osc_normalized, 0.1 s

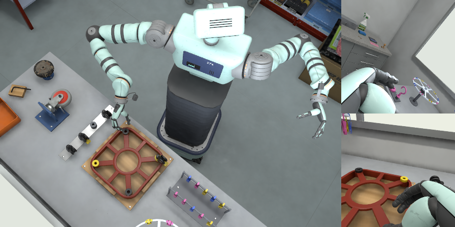R 447 -231 963, 25 55 -79, 90 -43 -1, 31, tips 13 18 104, 18 61 105, 3 61 105. L 218 497 1186, 85 -50 -19, -48 -87 12, 81, tips 13 10 103, 18 -89 104, 3 -89 105. Base. Camera 858 117 2313, -38 -12 -92, -39 92 4

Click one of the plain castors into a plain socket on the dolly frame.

[-0.045, -0.141, 0.000, -0.004, -0.003, 0.000, 0.23, 0.000, 0.000, 0.000, 0.000, 0.000, 0.000, 0.000, 0.000, 0.000, 0.000, 0.000, 0.000, 0.000, 0.000, 0.000, -1.00, 0.000, 0.000, 0.000, 0.000, 0.000, 0.000, 0.000, 0.000, 0.000, 0.000, 0.000, 0.000]
